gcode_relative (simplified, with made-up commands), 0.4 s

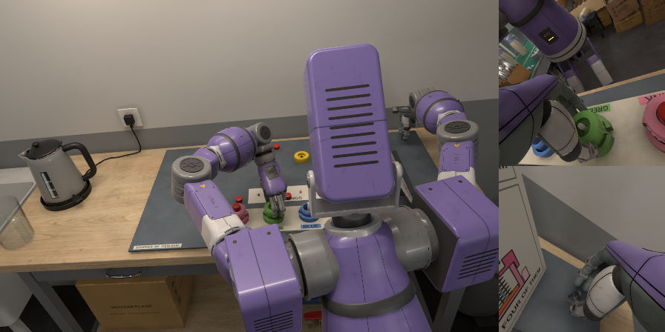R 692 -495 48, 0 0 -100, 94 -35 0, 23, tips 15 28 124, 24 66 126, 6 66 125, -10 40 66. L 460 74 65, 0 0 -100, 99 15 0, 49, tips 16 -14 125, 24 -78 125, 6 -78 126, -10 -43 55. Base. Camera -369 233 855, 80 -10 -59, -22 -97 -12

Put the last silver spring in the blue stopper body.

T1 G91 G1 X-0.2 Y0.3 Z-6.2 A0.0 B0.0 C0.0 S6.8
T1 M100 (thumb) 0.1 4.5 0.0
T1 M100 (index) 0.0 -7.3 0.1
T1 M100 (middle) 0.0 -6.4 0.1
T2 G91 G1 X0.0 Y0.0 Z0.0 A0.0 B0.0 C0.0 S57.7
T2 M100 (thumb) -0.2 7.4 0.3
T2 M100 (index) 0.7 -6.3 0.1
T2 M100 (middle) -0.1 -6.3 0.3
T2 M100 (ring) 0.0 0.6 1.4
